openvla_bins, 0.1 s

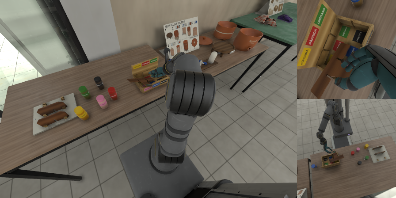R 19 -151 680, -90 10 42, 43 10 90, 24, tips 12 21 104, 18 58 105, 3 58 105. Base. Camera 595, 0 -60 -80

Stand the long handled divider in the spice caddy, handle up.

128 131 128 122 128 141 76 128 128 128 128 128 128 128 128 128 128 128 128
